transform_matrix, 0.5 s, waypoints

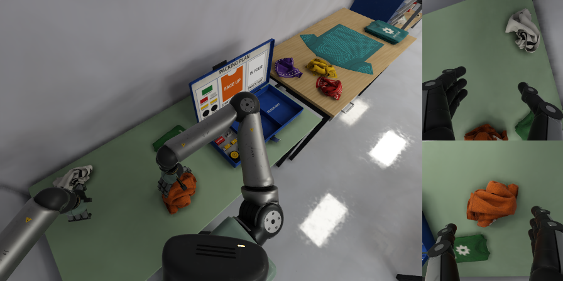R 418 -123 211, -1 -1 -100, -2 100 -1, 126, tips 0 -75 145, 23 74 147, 0 74 147, -23 74 147. L 591 227 226, 35 8 -93, 81 -52 25, 92, tips 0 55 145, 23 -54 147, 0 -54 147, -23 -54 147. Base. Camera 107 -30 1053, 38 -36 -85, -66 -75 3
right matrix: -1.000 -0.021 -0.007 0.418 -0.021 1.000 -0.009 -0.123 0.008 -0.009 -1.000 0.211; gripper: 0.126; thumb: 0.000 -0.075 0.145; index: 0.023 0.074 0.147; middle: 0.000 0.074 0.147; ring: -0.023 0.074 0.147
left matrix: 0.467 0.813 0.347 0.591 0.848 -0.523 0.084 0.227 0.250 0.255 -0.934 0.226; gripper: 0.092; thumb: 0.000 0.055 0.145; index: 0.023 -0.054 0.147; middle: 0.000 -0.054 0.147; ring: -0.023 -0.054 0.147
base: 0.000 0.000 0.000

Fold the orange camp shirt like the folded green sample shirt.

right matrix: -0.981 -0.195 -0.007 0.432 -0.195 0.981 -0.003 -0.166 0.007 -0.002 -1.000 0.170; gripper: 0.108; thumb: 0.000 -0.062 0.145; index: 0.023 0.061 0.147; middle: 0.000 0.061 0.147; ring: -0.023 0.062 0.147
left thumb: 0.000 0.056 0.145
